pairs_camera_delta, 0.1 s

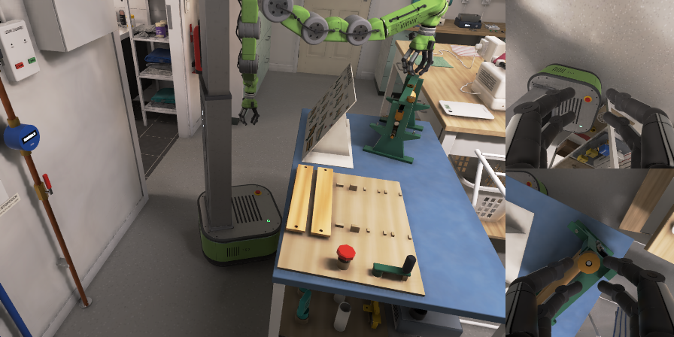R 675 -406 1446, -4 82 57, 96 -12 24, 38, tips 18 -28 146, 18 25 146, -18 18 144, -18 -18 144. L -24 -285 2134, -4 92 38, 91 -12 40, 40, tips 18 28 147, 18 -27 147, -18 -27 147, -18 27 147. Base. Camera 1574, 3 -82 -56

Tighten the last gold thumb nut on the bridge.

R: position x=+8 y=-2 z=+4 rotation rx=+0.9 ry=-24.7 rz=-16.7 grip=+1 thumb thumb_x=+0 thumb_y=+0 thumb_z=+1 index index_x=+0 index_y=+2 index_z=+1 middle middle_x=+0 middle_y=+7 middle_z=+2 ring ring_x=+0 ring_y=-8 ring_z=+2 | L: position x=+0 y=+0 z=+0 grip=+1 thumb thumb_x=+0 thumb_y=+0 thumb_z=+0 index index_x=+0 index_y=+0 index_z=+0 middle middle_x=+0 middle_y=+0 middle_z=+0 ring ring_x=+0 ring_y=+0 ring_z=+0 | base forward=+0 left=+0 turn_left=+0.0
